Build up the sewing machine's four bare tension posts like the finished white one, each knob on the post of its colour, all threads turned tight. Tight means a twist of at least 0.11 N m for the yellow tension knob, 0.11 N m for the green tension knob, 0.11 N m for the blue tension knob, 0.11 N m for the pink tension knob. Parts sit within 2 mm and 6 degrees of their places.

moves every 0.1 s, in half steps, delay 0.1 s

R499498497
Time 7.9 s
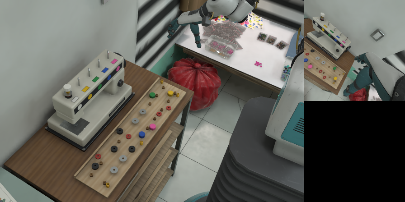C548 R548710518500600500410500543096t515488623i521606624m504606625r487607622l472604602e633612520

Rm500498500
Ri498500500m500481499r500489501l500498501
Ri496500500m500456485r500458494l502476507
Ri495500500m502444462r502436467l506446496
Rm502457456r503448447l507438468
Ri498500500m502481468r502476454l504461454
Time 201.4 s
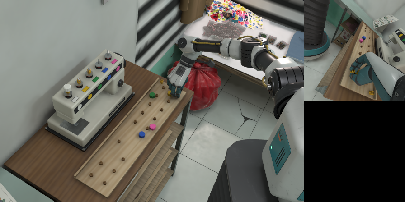C548 R552791524500600500443500418005t515536623i524555625m507556625r490540563l479540557e608702495

R477448497501504498500r500500497l500500498
R457438496501512498500i498495498r500500497l500500498
R440434494500524500500
R427434493500532500500r500501497l500501498
R420436494500536500500
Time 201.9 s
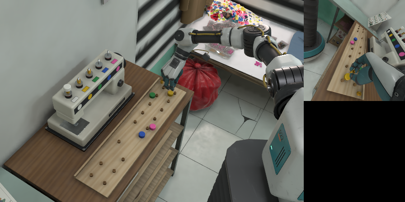C548 R541778524501600500433500426004t515536624i524555625m506555625r490540559l479540554e608690500

R415438494500538500500
R415440494501540503500m500497499r500501499l500501498
R413440493501542503500
R416440492502542501500
R417438491500544500500r500501499
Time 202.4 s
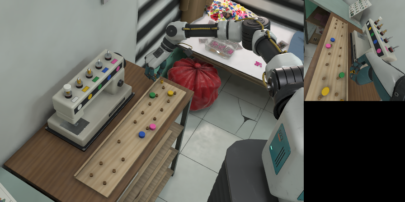C548 R523765523500600500414500448004t515536624i524555625m506555625r490541557l478541551e606686501

R420436490500544500500
R422430489499548502500
R427426489499548502500r499501499
R430424486502550501500
R433424485502552501500
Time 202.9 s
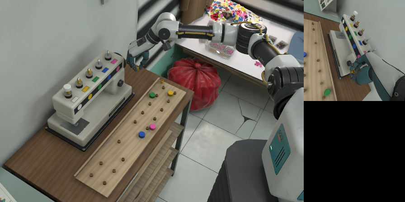C548 R504750521500600500401500483004t515536624i524555625m506556625r490542556l478541551e602690499

R431426482502554501500
R426430482500554500500
R419438478500556500500
R415448476500556500500
R415462473501554498500
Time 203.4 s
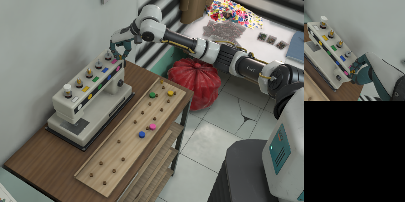C548 R486734517500600499404500527004t515536624i524555625m506555625r490543556l478541551e586707489

R418472475501546498500
R431484477503528499500
R446490483
R466496487t500509497r500501500
R481498493
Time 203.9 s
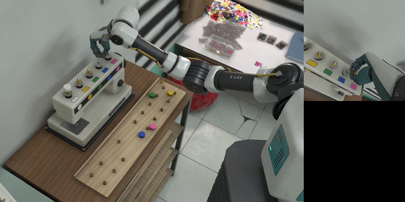C548 R468729512500600500414500551004t515536624i524555625m506556625r490543556l478541551e556710468

R493502496
R499504497
hold
hold
hold
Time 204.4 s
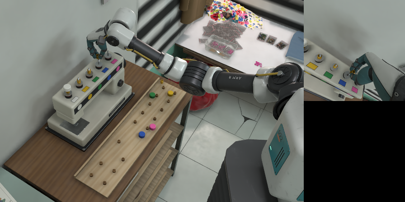C548 R467730512500600500414500551004t514536624i524555625m506556625r490543556l478541551e555710466

hold
hold
R505496498
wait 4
R504500497
R505502496
R505502496
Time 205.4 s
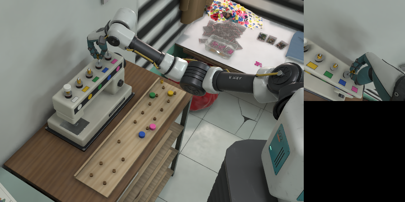C548 R467730512500600500414500551004t514536624i524555625m506556625r490543556l478541551e556711467

R504500497
R502500496
R502500496
R502500496
Rt501508498m500496498
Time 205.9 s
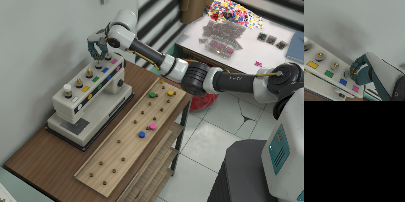C548 R468732512500600500414500551004t514536624i524555625m506556625r490543556l478541551e556711467

R504500497
R504502497
R503506499
R501508498
R502510496
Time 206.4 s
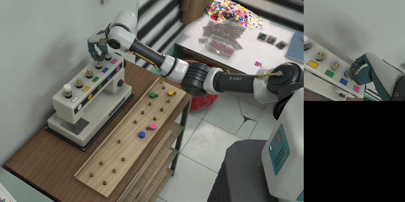C548 R468733512500600500414500551004t514536624i524555625m506555625r490543556l478541551e557712467

R502510496
R504510497
R504508497
R502506496
R501502498
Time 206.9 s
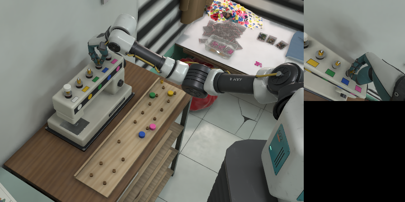C548 R468737512500600500414500551004t514536624i524555625m506556625r490543556l478541551e558713466

R501502498
hold
R504498497
hold
hold
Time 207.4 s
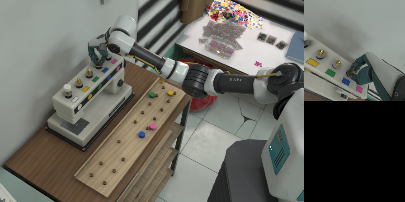C548 R467737512500600500414500551004t514536624i524555625m506555625r490543556l478541551e558713466

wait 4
Rt502507498i499497499
Rt501503499i500499499m500499499
Rt500499500i500501500m500501500
Rt500497500i500503500m500503500
Rt500495500i500505500m500505500
Rt500494500i500508500m500507500r500499502l500499501
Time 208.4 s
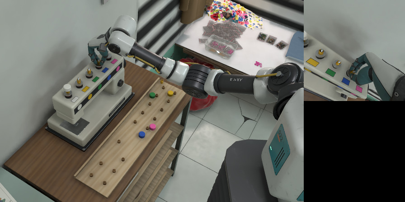C548 R468737512500600500414500551008t514534624i524556625m506557625r490543556l478541551e558713466

Rt500497500i500506500r500498506l501498505
Rt501499500r500498504l500499504
R502494496t501501500r500499507l501499503
R502482496r500499505l500500502
R505468496r500499505
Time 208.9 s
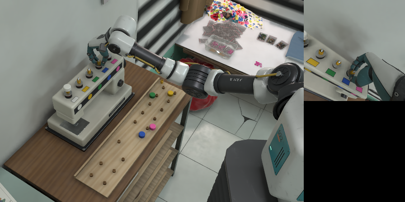C548 R468737512500600500414500551019t515530624i524564625m506564625r490541562l478540555e558713466

R520454492500500500500r500500502l500500502
R541452486500502500500r500500501
R574464484500520500500l501500502
R599484488500540500500
R613508500498554499500
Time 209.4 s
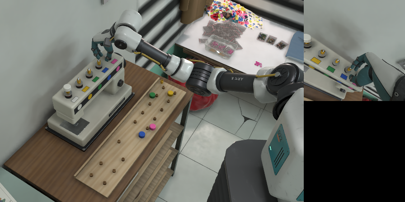C548 R477729510500600501418500557018t515530624i524564625m506564625r490540566l478539558e568717473

R614522515498558499500l500500501
R609532532498560499500
R603538545500560500500
R596542554500560500500
R592546557501560498500
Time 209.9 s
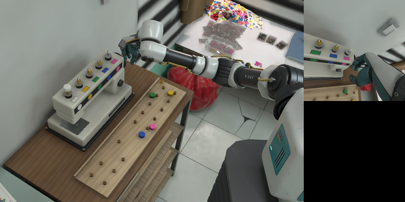C548 R502736516499600500453500588018t515530624i524564625m506564625r490540566l478539559e592714486

R586550561499560497500
R581556560499560497500
R575562559500558500500
R571570558500560500500
R563578556500560500500
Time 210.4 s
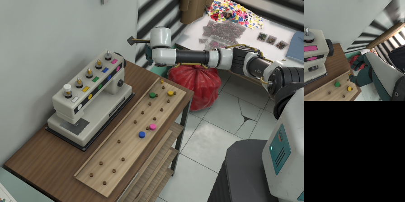C548 R520748529500600500496500600018t515530624i524564625m506564625r490540566l478539559e601709491

R557586550501560498500
R548592543501558498500
R538598536503558499500
R526594523502548501500
R516586513502536501500
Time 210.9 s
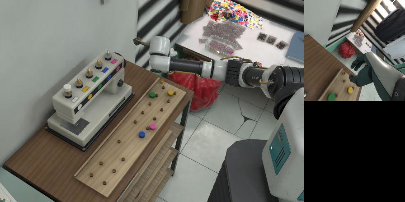C548 R533772543500600500547500588018t515530624i524564625m506564625r490540566l478539559e592721480

R511568506500520500500
R504550500
R503530499
R501518498
R501506498
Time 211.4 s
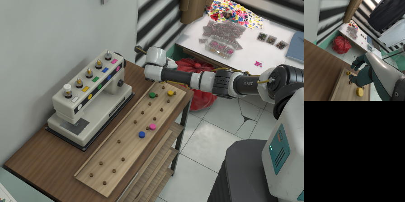C548 R535786544500600499558501581018t515530624i524564625m506564625r490540566l478539559e585725475

hold
hold
R501504498
R499512497
R500518496
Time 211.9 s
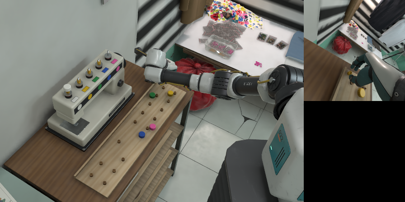C548 R535788544500600500558500582018t515530624i524564625m506564625r490540566l478539559e585725474

R499516497
R501510498
R501504498t500504500i500496500m500496500
R502500496
Rt500504500i500496500
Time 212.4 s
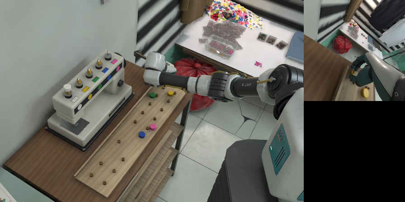C548 R535792544500600500558500582015t515532624i524562625m506562625r490540566l478539559e582725472

R502498496t500504500i500496500m500496500
R503498499t500504500i500496500m500496500
Rt500504500i500496500
R501498498t500499500i500495500m500501500
Rt500504499i499499500m500499500
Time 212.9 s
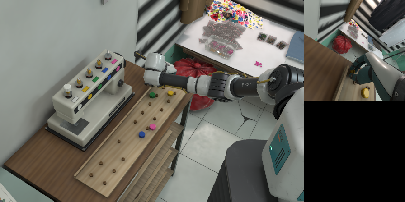C548 R535792544500600500558500582006t515536625i524557626m506557625r490540566l478539559e582726472

Rt501508497i499498499m500497499r500500497l501500498
hold
Ri500497499m500496499r500500497l501500497
R502494496m500496498r500500497
R502488496503500499500i499496498r500500497l500500498
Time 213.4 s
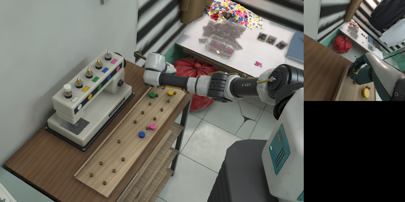C548 R535793544500600500558500582005t515537624i524557626m506557625r490540563l479540557e581726472

R502478496r500500497l500500498
R502466496t500507498r500500497l500501498
R500454496i499496499l501501498
R497440494r500501498l500501498
R493426492t500508498r500501498l500501498
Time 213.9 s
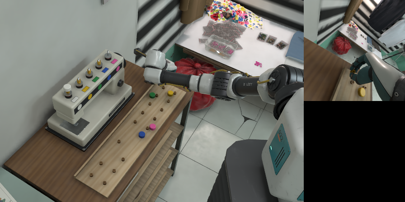C548 R535786544500600501558499582005t515537624i524557625m506557625r490540559l479541553e584725474

R491420486
R489418483m500496499r500501498
R484418478t500509497i499495498m500495498l500501499
R478418477498498499500r500501499
R473420474498484499500r499501499
